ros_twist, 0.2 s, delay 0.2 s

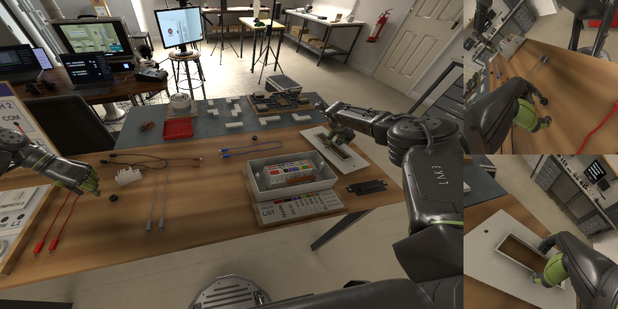R 587 -569 35, -2 0 -100, 19 -98 0, 47, tips 15 15 124, 24 77 125, 7 77 125, -9 40 59, -21 40 53. L 461 412 75, 0 1 -100, 25 97 1, 28, tips 15 -17 124, 15 -77 125, 6 -44 74, -10 -40 66, -21 -39 60. Camera 104 -13 563, 68 -11 -73, -16 -99 0

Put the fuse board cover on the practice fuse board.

right_twist: {linear: {x: -0.069, y: 0.134, z: 0.169}, angular: {x: 0.00, y: -0.02, z: 0.71}}
right_gripper: {position: 0.032}
right_thumb: {thumb_x: 0.000, thumb_y: 0.000, thumb_z: 0.000}
right_index: {index_x: 0.000, index_y: 0.000, index_z: 0.000}
right_middle: {middle_x: 0.000, middle_y: 0.000, middle_z: 0.000}
right_ring: {ring_x: -0.005, ring_y: 0.004, ring_z: -0.002}
right_little: {little_x: 0.000, little_y: 0.000, little_z: 0.000}
left_twist: {linear: {x: 0.013, y: -0.071, z: 0.000}, angular: {x: 0.01, y: 0.00, z: 0.04}}
left_gripper: {position: 0.029}
left_thumb: {thumb_x: 0.000, thumb_y: 0.000, thumb_z: 0.000}
left_index: {index_x: 0.000, index_y: 0.000, index_z: 0.000}
left_middle: {middle_x: 0.000, middle_y: 0.000, middle_z: 0.000}
left_ring: {ring_x: 0.000, ring_y: 0.000, ring_z: 0.000}
left_little: {little_x: 0.000, little_y: 0.000, little_z: 0.000}
